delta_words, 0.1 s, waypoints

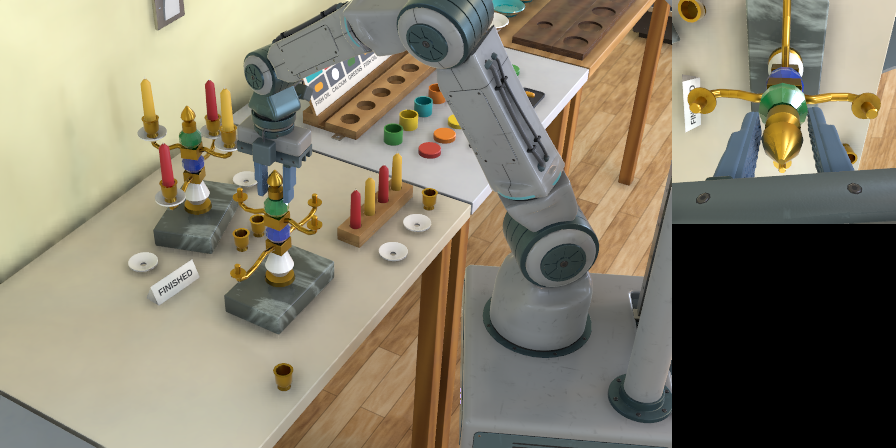R -104 927 1325, -2 100 -1, 90 2 -43, 36. Base. Camera 1153, 0 60 80, 100 1 0

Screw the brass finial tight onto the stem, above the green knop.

R up 1 tipaway 1 ccw 41 B500500501
